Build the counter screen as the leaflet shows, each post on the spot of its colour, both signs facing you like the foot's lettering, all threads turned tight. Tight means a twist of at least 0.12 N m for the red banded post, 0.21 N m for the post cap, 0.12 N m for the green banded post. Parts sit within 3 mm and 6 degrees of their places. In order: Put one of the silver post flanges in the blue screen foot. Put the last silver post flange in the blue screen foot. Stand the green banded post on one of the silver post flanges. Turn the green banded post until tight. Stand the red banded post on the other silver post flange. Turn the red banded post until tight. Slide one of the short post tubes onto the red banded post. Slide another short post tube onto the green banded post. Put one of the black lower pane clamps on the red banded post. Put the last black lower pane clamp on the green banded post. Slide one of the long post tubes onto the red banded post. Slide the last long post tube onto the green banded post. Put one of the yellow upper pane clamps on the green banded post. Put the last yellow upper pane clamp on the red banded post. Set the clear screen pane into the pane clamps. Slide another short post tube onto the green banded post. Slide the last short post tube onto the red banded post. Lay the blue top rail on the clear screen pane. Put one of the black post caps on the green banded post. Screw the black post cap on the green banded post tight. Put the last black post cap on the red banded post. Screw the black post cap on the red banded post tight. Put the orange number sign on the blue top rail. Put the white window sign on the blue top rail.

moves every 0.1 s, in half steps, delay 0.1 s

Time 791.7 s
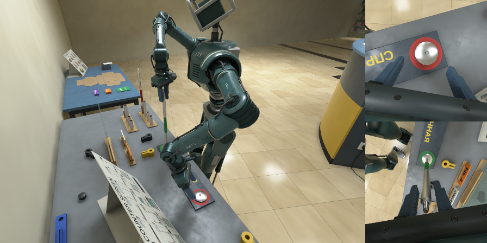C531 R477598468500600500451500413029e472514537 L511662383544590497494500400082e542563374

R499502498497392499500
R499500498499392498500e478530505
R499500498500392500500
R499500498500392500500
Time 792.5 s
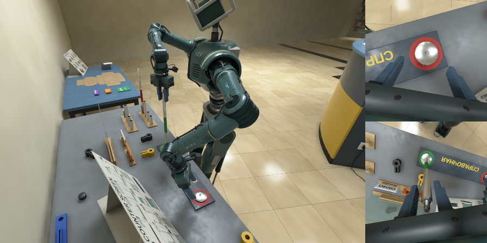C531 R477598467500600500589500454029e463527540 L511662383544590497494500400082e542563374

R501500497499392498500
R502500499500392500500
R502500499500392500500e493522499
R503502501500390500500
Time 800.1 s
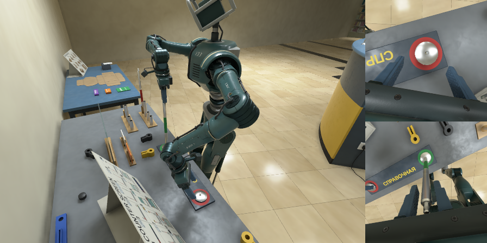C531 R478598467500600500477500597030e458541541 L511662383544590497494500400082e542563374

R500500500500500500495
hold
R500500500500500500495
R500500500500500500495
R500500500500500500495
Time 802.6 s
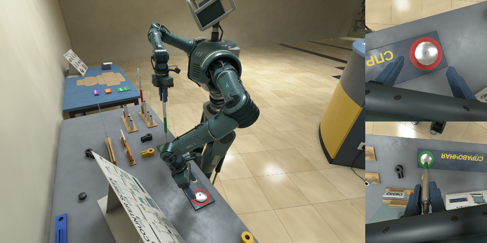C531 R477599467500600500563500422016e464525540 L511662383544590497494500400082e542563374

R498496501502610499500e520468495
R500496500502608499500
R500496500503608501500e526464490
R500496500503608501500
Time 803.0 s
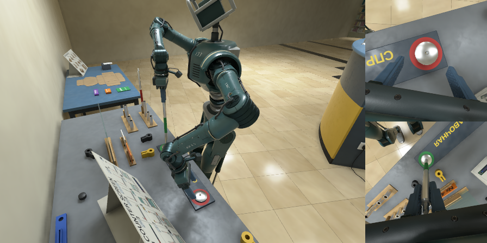C531 R477599467500600500488500401016e468519539 L511662383544590497494500400082e542563374

R503496501503608501500e532464488
R503496501503600501500
R502496499502564499500
R502496499502524499514
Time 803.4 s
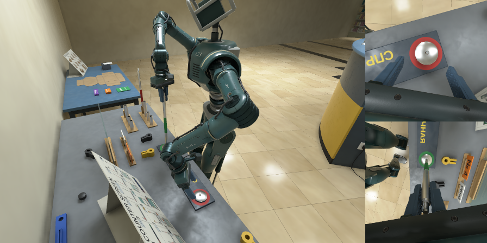C531 R477599468500600499422499438016e474512537 L511662383544590497494500400082e542563374

hold
hold
hold
R501500502502492499500
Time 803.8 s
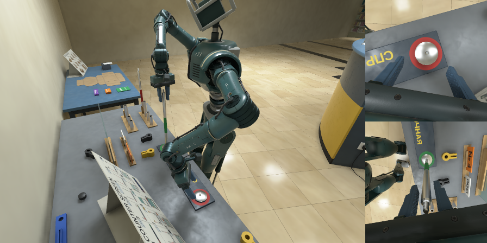C531 R477598467500600500416500446030e475511536 L511662383543590497494500400082e542563374

R500500500500456500500e490510502
R498500501500416500500
R496502502500396500500
R496502500500392500500e474532510
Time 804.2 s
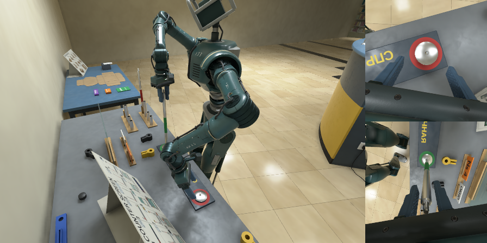C531 R477598467500600500436500423030e472514537 L511662383543590497494500400082e542563374

R497500499498392501500
R499500498498392501500
R500502500499394498500e480530505
R499502498500394500500
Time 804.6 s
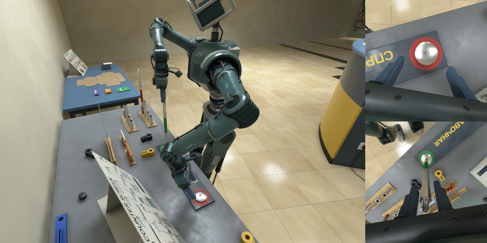C531 R477598467500600500511500401030e467521539 L511662383544590497494500400082e542563374

R499500498500392500500
R499500498500392500500e486528502
R499502498499392498500
R502502499499392498500e490524502
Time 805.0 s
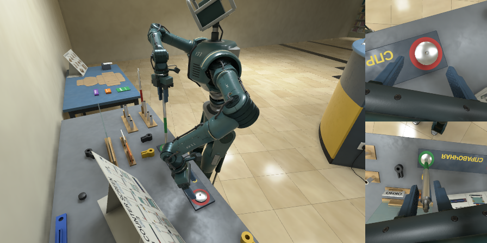C531 R477598467500600500578500438030e463527540 L511662383544590497494500400082e542563374

R502502499500392500500
R502500499498392501500
R502500499497392499500e490524502
R501500502499394498500
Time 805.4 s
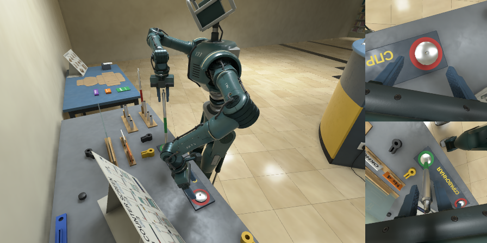C531 R477598466500600500599500513030e461533540 L511662383544590497494500400082e542563374

R503500501500392500500e496514500
R502502499500392500500
R502502499498392501500
R503500501497392499500e495518502
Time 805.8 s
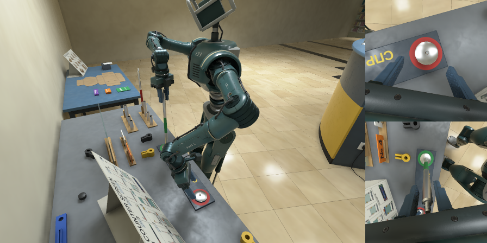C531 R477598466500600500561500580030e460537540 L511662383543590497494500400082e542563374

R502500504499392498500
R501500502500400500500
R500500500500438500500
R500500500500476500500
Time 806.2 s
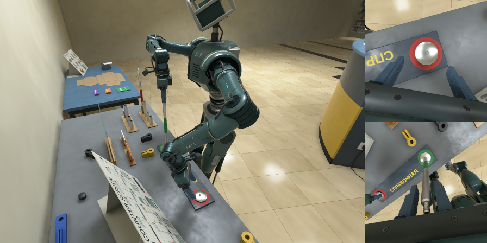C531 R478598467500600500488500599030e458542540 L511662383544590497494500400082e543563374

hold
hold
R500500500500500500495
hold
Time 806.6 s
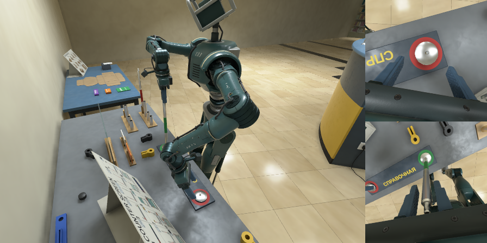C531 R478598467500600500477500597030e458542540 L511662383543590497494500400082e543563374

R500500500500502500495
hold
R500500500500500500495
hold
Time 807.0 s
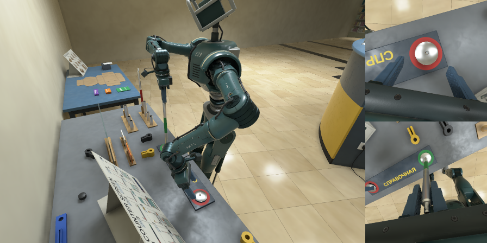C531 R478598467500600500478500597020e458542540 L511662383544590497494500400082e543563374

R501500497500500500495
hold
R502500499500506500500
R501500497500544500500e503490497
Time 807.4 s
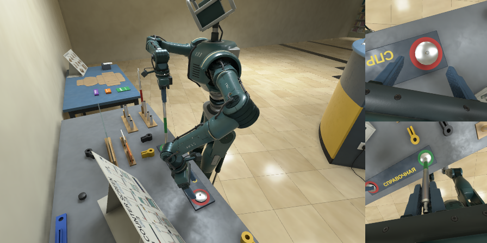C531 R478598467500600500478500598016e458542541 L511662383544590497494500400082e543563374

R501500497500584500500
R498500496501604502500e505480498
R498500496503608501500
R498500496503608501500e507478497
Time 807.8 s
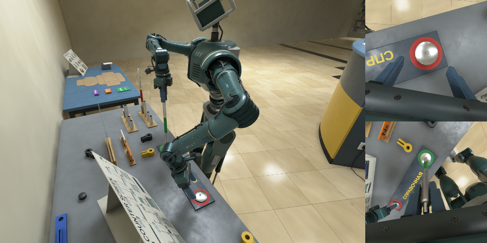C531 R478598467500600499537501593016e459540541 L511662383544590497494500400082e542563374

R498500496503608501500
R497500497503610501500e510474493
R497500497503610501500
R497498497503608501500
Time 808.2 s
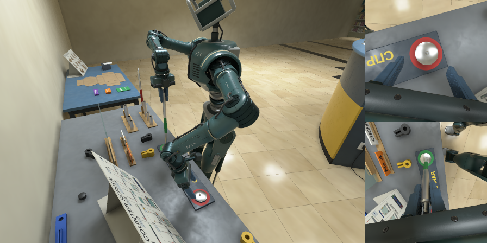C531 R477599467500600499592501539016e460535541 L511662383544590497494500400082e542563374

R497498497502608499500e511476495
R497498497502610499500
R497498499502610499500e514472496
R497498499502608499500
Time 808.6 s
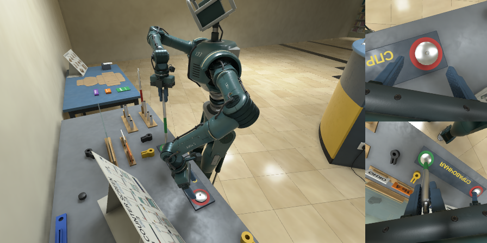C531 R477599467499600500592500461016e462530540 L511662383544590497494500400082e542563374

R497498499502608499500
R496498500502610499500e515470495
R498498501502610499500
R498496501502610499500
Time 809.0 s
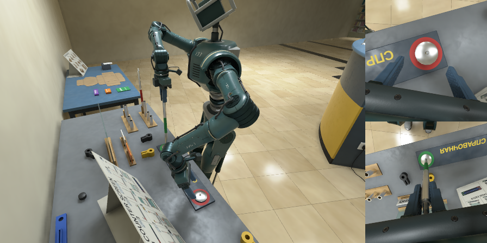C531 R477599467500600500537500407016e465525539 L511662383543590497494500400082e542563374

R498496501502608499500e524466494
R500496500503608501500
R500496500503608501500
R502496499503608501500e530466489
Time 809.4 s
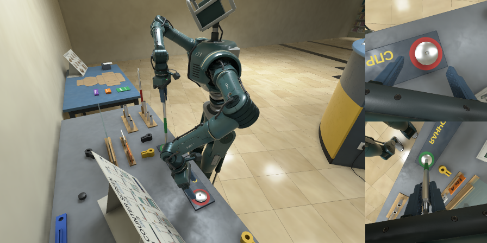C531 R477599467500600499459500409016e469518538 L511662383544590497494500400082e542563374

R502496499504602498500
R503496501502566499500
hold
hold
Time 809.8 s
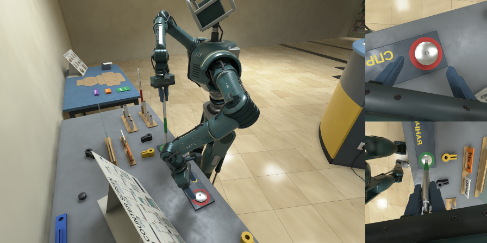C531 R477599467500600499416499446016e474512537 L511662383544590497494500400082e543563374

hold
hold
R501498502504500498529
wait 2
R500500500
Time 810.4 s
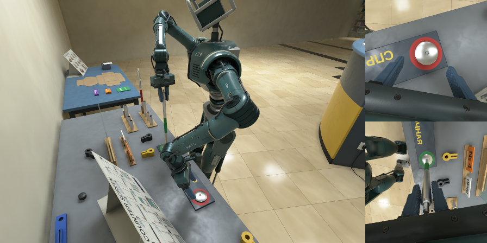C531 R477599467500600500416500446026e474512537 L511662383543590497494500400082e543563374

R500500500500500500500
hold
R500494500
R500464500
